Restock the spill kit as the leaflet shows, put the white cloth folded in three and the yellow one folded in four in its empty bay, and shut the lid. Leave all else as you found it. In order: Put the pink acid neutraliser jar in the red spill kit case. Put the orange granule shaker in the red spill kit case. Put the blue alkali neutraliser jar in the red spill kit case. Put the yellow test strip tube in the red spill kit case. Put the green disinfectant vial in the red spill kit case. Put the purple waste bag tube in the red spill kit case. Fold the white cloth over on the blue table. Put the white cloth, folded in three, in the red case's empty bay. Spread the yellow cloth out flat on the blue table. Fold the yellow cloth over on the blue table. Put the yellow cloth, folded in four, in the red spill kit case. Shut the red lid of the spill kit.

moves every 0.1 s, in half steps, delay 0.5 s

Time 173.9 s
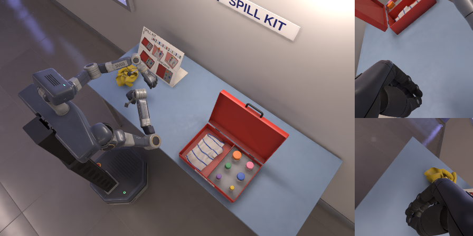C562 R402862471501600500428501569000t515541624i521551626m505550625r487551622l473553609e443841385 L431862504500600499423500564000t515459624i521449626m504450624r487449622l472447609e341817504

B501536500
B500531500
B500525500
B500519500
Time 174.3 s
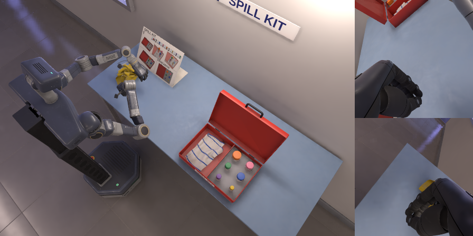C562 R385862487501600500428501569000t515541624i521551626m505550625r487551622l473553609e425841402 L414862520500600499423500564000t515459624i521449626m504450624r487449622l472447609e324817521

B501514500
Rt501504500 B500509500
hold
Rt501504499
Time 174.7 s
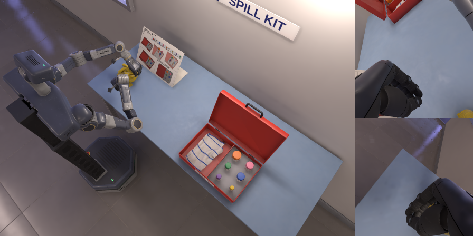C562 R373862498501600499428501569000t515541624i521551626m505550625r487551622l473553609e413841413 L402862531500600499423500564000t515459624i521449626m504450624r487449622l472447609e311817532

hold
Rt500503499
Rt500503499
hold
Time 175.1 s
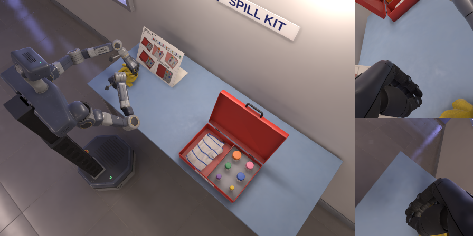C562 R369862502500600499428501569000t515541624i521551626m505550625r487551622l473553609e408841418 L399862535500600499423500564000t515459624i521449626m504450624r487449622l472447609e307817537

hold
hold
R512496501500516500500 L460494509500484500500
R526492505500532500500 L421492523500470500500
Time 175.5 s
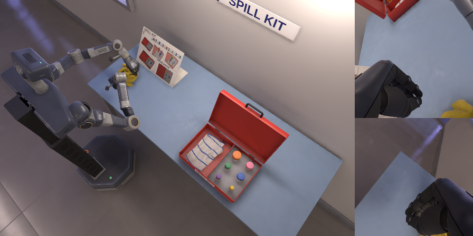C562 R370862501500600500428500569000t515541624i521551626m505550625r487551622l473553609e408841418 L399862534500600500423500564000t515459624i521449626m504450624r487449622l472447609e306817537

R529490508500536500500 L406490530500464500500
R529490508500536500500 L407490528500464500500e396520506
R531492507500536500500 L409492528500464500500e401516499
R532492505501536498500 L411492527500464500500e405518490
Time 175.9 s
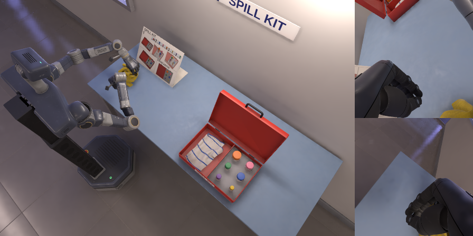C562 R370862501500600500429501570000t515541624i521551626m505550625r487551622l473553609e408841418 L398862534500600500422500563000t515459624i521449626m504450624r487449622l472447609e306817537

R532492505501536498500 L411490527500466500500e411518483
R531492507502536501500 L409490526499466502500e415514478
R531490507502536501500 L411490527499464502500
R531490507500536500500 L411492527499464502500
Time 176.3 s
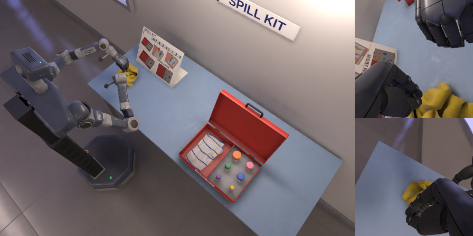C562 R377860504500600499451500587000t515541624i521551626m505550625r487551622l473553609e407842415 L378860541500600500408500539000t515459624i521449626m504450624r487449622l472447609e284823540

R529492506500536500500 L409492526501466502500
R527492506501534498500 L416492524502468501500
R518494503501520498500 L450494515500480500500
Le490494499
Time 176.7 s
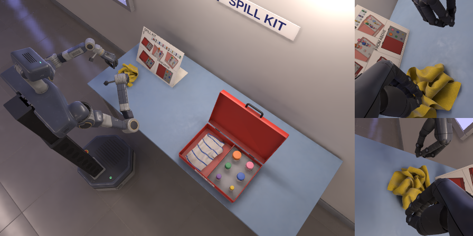C562 R385858506500600500481500598000t515541624i521551626m505550625r487551622l473553609e407843414 L355858549501600500400501509000t515459624i521449626m504450624r487449622l472447609e258828534

L501498498
hold
R499498496500500500500
hold
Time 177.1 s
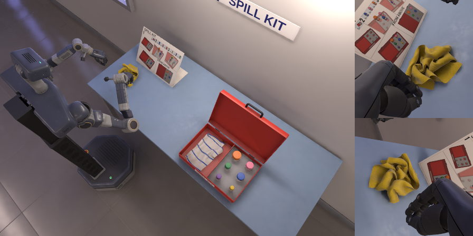C562 R390857507500600500503500600000t515541624i521551626m505550625r487551622l473553609e406844415 L339857554501600500401501487000t515459624i521449626m504450624r487449622l472447609e246831526

hold
L501498496
hold
hold
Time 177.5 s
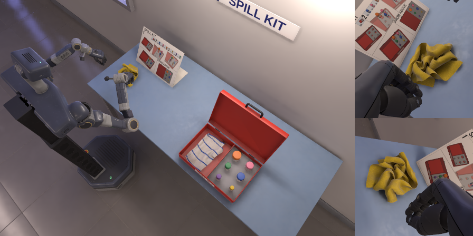C562 R391857507500600500504500600000t515541624i521551626m505550625r487551622l473553609e406843415 L339857554500600500401500487000t515459624i521449626m504450624r487449622l472447609e245830526

hold
Rt503503499i500502501m500501500
Rt523513495i503529504m499514504r499507502l499501500
Rt541526484i505563494m498551507r497531506l495510502
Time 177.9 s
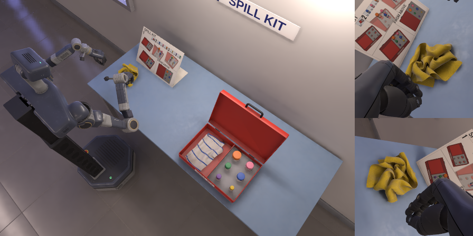C562 R391856507500600500504500600000t515541624i521551626m505550625r487551622l473553609e406843415 L339856554500600500401500487000t515459624i521449626m504450624r487449622l472447609e245830526

Rt543538470i505576478m499577495r495565496l486536498
Rt524544461i503562468m501578478r496574481l486553487
Rt503538464i501536472m502553470r499556475l491553477
Rt493522479i500512487m501523481r500529479l499531481
Rt493507494i498499501m500506494l501511492
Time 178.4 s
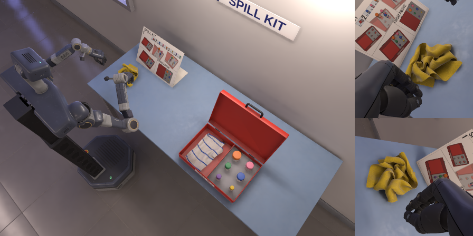C562 R391856507500600500504500600001t529548622i523569629m504559628r487555623l472554610e406843415 L339856554500600500401500487000t515459624i521449626m504450624r487449622l472447609e245830526

Rt498493506i493477519m499479514r501495503l502501499
Rt494478513i490447528m499432519r503451520l503482511
Rt483465512i493423520m501403486r506410500l512440508
Rt470457501i497437506m503422457r507414461l517425479
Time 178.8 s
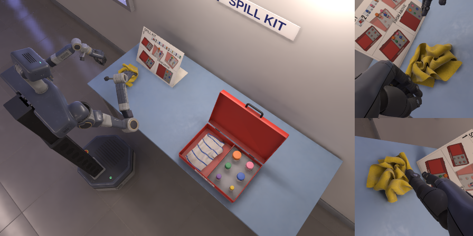C562 R391856507500600500504500600032t564598578i527643599m504648608r482636606l457613595e406843415 L339856554500600500401500487000t515459624i521449626m504450624r487449622l472447609e245830526

Rt471463493i500464498m502464457r505451451l514446461
Rt482478493i501488498r502488469l509482463
Rt492491498i500496499m500498493
Rt496496498m500500495r500500495l501500494
